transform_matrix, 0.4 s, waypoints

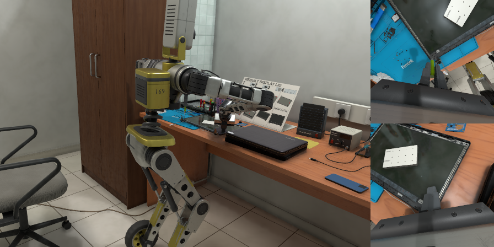R 406 46 772, 38 51 -78, 79 -61 -2, 0. L 311 326 867, -1 2 -100, -56 -83 -1, 10. Base. Camera -671 -1324 1320, 49 82 -29, 86 -50 4
right matrix: 0.486 0.790 0.375 0.406 0.606 -0.613 0.506 0.046 0.630 -0.019 -0.776 0.772; gripper: 0.000
left matrix: 0.832 -0.555 -0.013 0.311 -0.555 -0.832 0.024 0.326 -0.024 -0.013 -1.000 0.867; gripper: 0.010
base: 0.000 0.000 0.000

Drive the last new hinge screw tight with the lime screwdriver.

right matrix: 0.489 0.789 0.373 0.406 0.607 -0.614 0.504 0.046 0.626 -0.020 -0.779 0.770
left matrix: 0.929 -0.371 -0.008 0.311 -0.371 -0.928 0.021 0.327 -0.015 -0.016 -1.000 0.869; gripper: 0.000
